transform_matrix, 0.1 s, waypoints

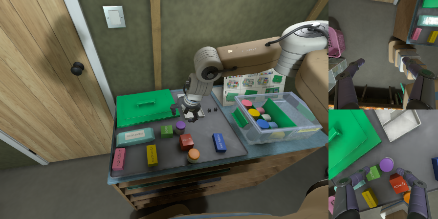R 463 -232 123, 29 2 -96, -62 -76 -20, 62, tips 0 -40 146, 0 39 147. L 368 350 384, 0 0 -100, 0 -100 0, 91, tips 0 54 146, 0 -53 147. Base. Head -18 46. Camera 97 -24 599, 66 -22 -72, -31 -95 0
right matrix: 0.732 -0.618 0.286 0.463 -0.650 -0.760 0.019 -0.232 0.206 -0.200 -0.958 0.123; gripper: 0.062; thumb: 0.000 -0.040 0.146; index: 0.000 0.039 0.147
left matrix: 1.000 -0.001 -0.002 0.368 -0.001 -1.000 0.001 0.350 -0.002 -0.001 -1.000 0.384; gripper: 0.091; thumb: 0.000 0.054 0.146; index: 0.000 -0.053 0.147
base: 0.000 0.000 0.000
head: -0.314 0.801

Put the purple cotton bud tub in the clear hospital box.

right matrix: 0.733 -0.616 0.288 0.463 -0.649 -0.760 0.025 -0.231 0.204 -0.205 -0.957 0.101
left matrix: 1.000 -0.001 -0.001 0.368 -0.001 -1.000 0.001 0.350 -0.001 -0.001 -1.000 0.384; gripper: 0.092; thumb: 0.000 0.055 0.146; index: 0.000 -0.054 0.147
head: -0.307 0.813
